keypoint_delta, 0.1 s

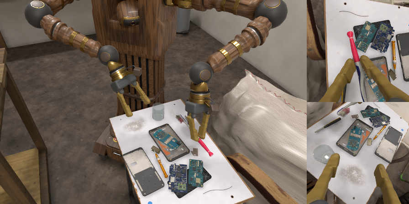R -59 571 636, 48 77 -43, -67 0 -75, 77. L 149 594 515, 1 90 -43, -82 -24 -52, 12. Camera 1298, 0 65 76, 100 0 0

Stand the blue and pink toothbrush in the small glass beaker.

R439477535498504506492503499 L482477529492502510466500502
